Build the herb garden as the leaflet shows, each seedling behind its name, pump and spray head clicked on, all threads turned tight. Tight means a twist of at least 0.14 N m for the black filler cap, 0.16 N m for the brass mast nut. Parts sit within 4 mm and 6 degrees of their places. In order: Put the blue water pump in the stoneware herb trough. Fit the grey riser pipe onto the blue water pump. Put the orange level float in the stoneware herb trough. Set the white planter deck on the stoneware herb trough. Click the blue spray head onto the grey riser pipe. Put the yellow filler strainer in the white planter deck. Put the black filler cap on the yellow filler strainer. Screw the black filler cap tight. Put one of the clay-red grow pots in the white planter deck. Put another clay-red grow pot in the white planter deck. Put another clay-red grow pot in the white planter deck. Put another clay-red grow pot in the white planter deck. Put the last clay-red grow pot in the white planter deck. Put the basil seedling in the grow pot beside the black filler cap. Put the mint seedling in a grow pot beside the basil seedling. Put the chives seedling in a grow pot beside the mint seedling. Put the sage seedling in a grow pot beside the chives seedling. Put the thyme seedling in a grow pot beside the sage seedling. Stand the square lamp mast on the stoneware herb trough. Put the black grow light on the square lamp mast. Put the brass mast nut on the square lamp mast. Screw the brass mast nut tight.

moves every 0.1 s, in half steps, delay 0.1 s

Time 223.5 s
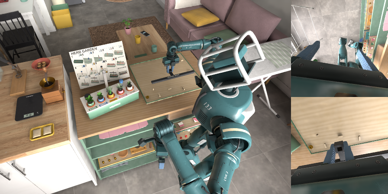C548 R541749537499600501594500533024e617694543 L513714353500600500503500600110e549677290

R499460498e500462500 L500460500e500462500
R500462500e502464499 L500462500e500462500
R500462500e502462499 L500464500e502462499
R500466500e502466499 L500466500e502466499
R500472500e500470500 L500470500e500472500
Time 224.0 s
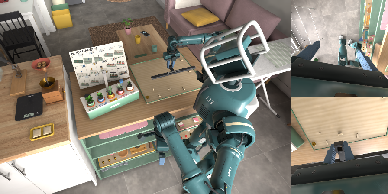C548 R541739536499600501594500533024e617684543 L513703353500600500503499600110e549667290

R500474500e500472500 L500474500e499472498
R500478500e502466499 L500480500e501470497
R500488500 L500490500
hold
hold
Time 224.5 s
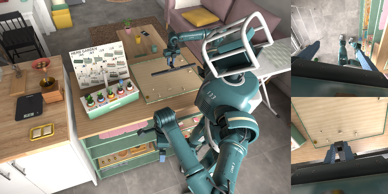C548 R541734536499600501594500533024e617678543 L513698353500600500503500600110e549661290

hold
hold
R485492499
R466486499
R442478498500498500500
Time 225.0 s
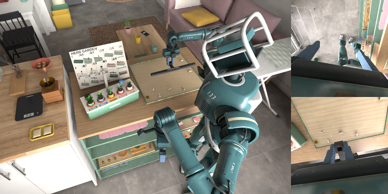C548 R538732536499600501594500533024e613678544 L514698353500600500503500600110e549662290

R425470498
R408462496498496501500
R395458496498496501500
R391456495500496500500
R391458495500496500500e388486494
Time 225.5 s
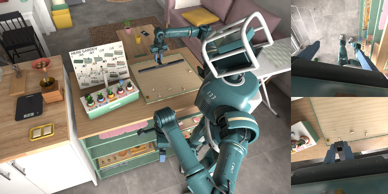C548 R513723535500600500593500536024e587677548 L513698353500600500503500600110e549662290

R389458498e389480485
R389458498500496500500
R389460498
R391464497499496503500
R400476498
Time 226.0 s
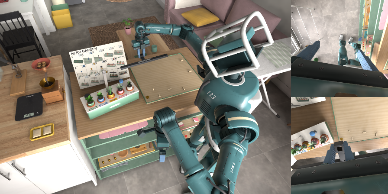C548 R486713534501600500592500538024e563672543 L513698353500600500503500600110e549661290

R413486498501498502500
R439500500
R465512502
L502498499
R497504503500500500500
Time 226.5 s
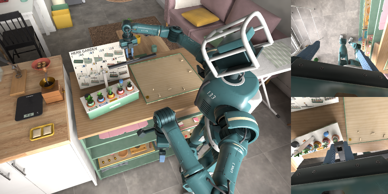C548 R469712533500600500592500540024e544670532 L513698353500600500503500600110e549661290

hold
hold
B501501500
B509503504
B522508510
